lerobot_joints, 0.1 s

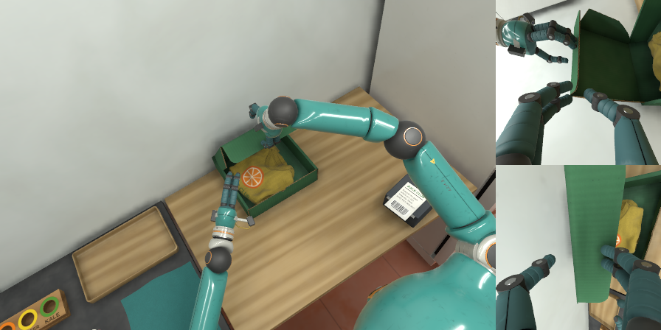R joints 145 35 -85 54 -91 81 53, 703 -6 300, 57 2 -82, -82 3 -57, 68, tips 0 -44 145, 12 41 146, -12 43 147. L joints 60 67 -23 112 -153 4 -146, 637 140 241, 70 -68 21, 29 0 -96, 16, tips 0 17 145, 12 -16 147, -12 -16 146. Torso joints 365. Base. Camera 53 297 1189, 52 -19 -83, -53 -83 -15
{"right_j1.pos": 145.0, "right_j2.pos": 34.6, "right_j3.pos": -85.1, "right_j4.pos": 53.7, "right_j5.pos": -91.4, "right_j6.pos": 81.2, "right_j7.pos": 52.8, "right_grip.pos": 54, "right_thumb_x.pos": 0.0, "right_thumb_y.pos": -43.6, "right_thumb_z.pos": 145.3, "right_index_x.pos": 11.5, "right_index_y.pos": 41.1, "right_index_z.pos": 146.2, "right_middle_x.pos": -11.5, "right_middle_y.pos": 42.6, "right_middle_z.pos": 146.7, "left_j1.pos": 59.8, "left_j2.pos": 66.6, "left_j3.pos": -22.8, "left_j4.pos": 111.8, "left_j5.pos": -152.7, "left_j6.pos": 4.0, "left_j7.pos": -145.7, "left_grip.pos": 13, "left_thumb_x.pos": 0.0, "left_thumb_y.pos": 17.2, "left_thumb_z.pos": 145.4, "left_index_x.pos": 11.5, "left_index_y.pos": -16.3, "left_index_z.pos": 146.8, "left_middle_x.pos": -11.5, "left_middle_y.pos": -16.1, "left_middle_z.pos": 146.3, "t1.pos": 364.7, "forward.pos": 0.0, "left.pos": 0.0, "turn_left.pos": 0.0}

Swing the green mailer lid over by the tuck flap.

{"right_j1.pos": 144.5, "right_j2.pos": 36.3, "right_j3.pos": -85.4, "right_j4.pos": 58.0, "right_j5.pos": -91.9, "right_j6.pos": 80.7, "right_j7.pos": 55.4, "right_grip.pos": 56, "right_thumb_x.pos": 0.0, "right_thumb_y.pos": -44.4, "right_thumb_z.pos": 145.2, "right_index_x.pos": 11.5, "right_index_y.pos": 44.6, "right_index_z.pos": 146.7, "right_middle_x.pos": -11.5, "right_middle_y.pos": 43.0, "right_middle_z.pos": 146.7, "left_j1.pos": 60.8, "left_j2.pos": 71.2, "left_j3.pos": -23.4, "left_j4.pos": 114.1, "left_j5.pos": -147.9, "left_j6.pos": 8.7, "left_j7.pos": -141.7, "left_grip.pos": 13, "left_thumb_x.pos": 0.0, "left_thumb_y.pos": 16.8, "left_thumb_z.pos": 145.1, "left_index_x.pos": 11.5, "left_index_y.pos": -16.1, "left_index_z.pos": 146.9, "left_middle_x.pos": -11.5, "left_middle_y.pos": -16.0, "left_middle_z.pos": 146.3, "t1.pos": 364.6, "forward.pos": 0.0, "left.pos": 0.0, "turn_left.pos": 0.0}
